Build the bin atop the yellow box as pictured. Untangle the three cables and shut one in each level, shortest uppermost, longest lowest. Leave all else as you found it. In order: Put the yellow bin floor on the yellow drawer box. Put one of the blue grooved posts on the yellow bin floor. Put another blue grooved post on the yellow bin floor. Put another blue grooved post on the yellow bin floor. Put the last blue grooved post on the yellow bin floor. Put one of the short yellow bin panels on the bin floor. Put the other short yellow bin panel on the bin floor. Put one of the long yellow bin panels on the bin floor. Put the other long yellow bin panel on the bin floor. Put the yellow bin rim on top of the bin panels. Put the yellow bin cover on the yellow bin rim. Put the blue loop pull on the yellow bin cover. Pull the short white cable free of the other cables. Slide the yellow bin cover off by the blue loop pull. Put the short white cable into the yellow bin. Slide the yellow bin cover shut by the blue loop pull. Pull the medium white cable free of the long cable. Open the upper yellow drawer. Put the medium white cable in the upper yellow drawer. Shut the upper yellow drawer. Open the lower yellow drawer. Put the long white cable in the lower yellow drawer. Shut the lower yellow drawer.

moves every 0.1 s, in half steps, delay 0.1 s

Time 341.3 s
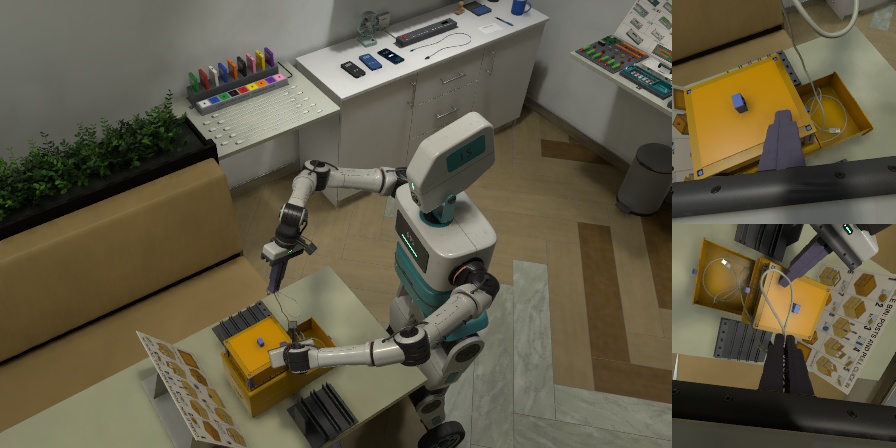C546 R460878542477594477434467432003e487840628 L466919519477574563594500535000e554849475

R563552558511500489500
R555570550514500486500
R542588534514500486500
R528596517510500490500
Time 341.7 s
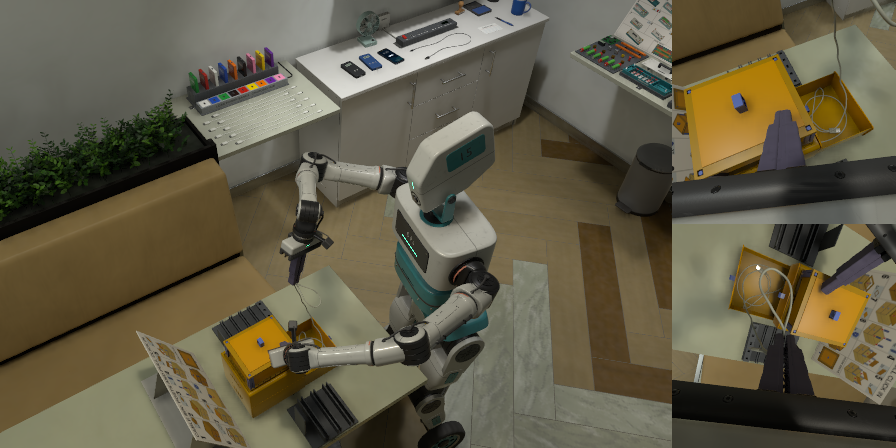C546 R474888555483597483432476430003e485843639 L466919519477574563594500535000e554849475

R521600502
R518592496
R510556496
R503518497
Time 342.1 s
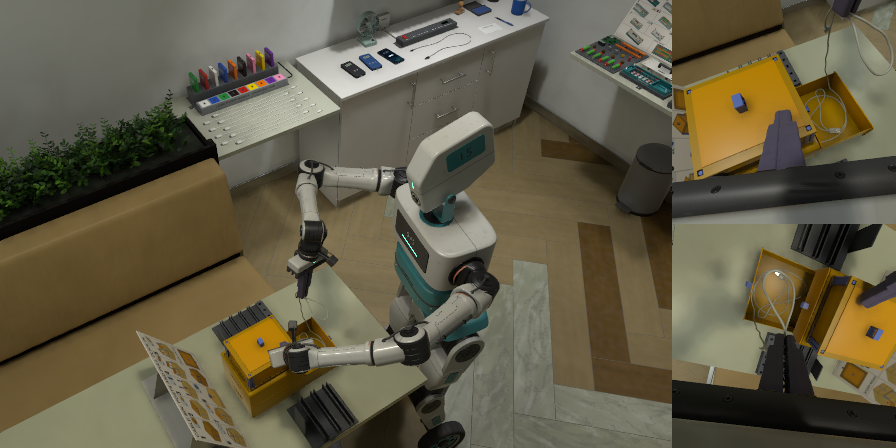C546 R479909557487598487431482429003e484853639 L466919519477574563594500535000e554849475

hold
R500500500501500499500
hold
hold
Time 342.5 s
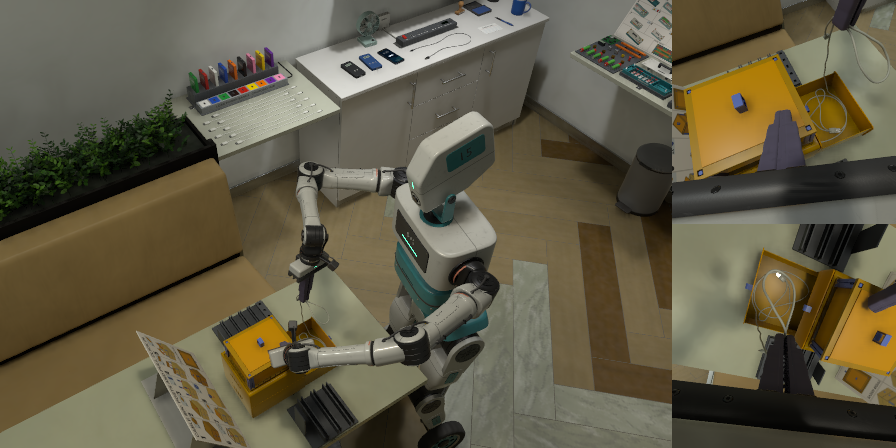C546 R480911556487598488431482429003e483854639 L466919519477574563594500535000e554849475

R489528483501490501500
R479556465503478503500
R480570460503476503500
R487568465501476504500
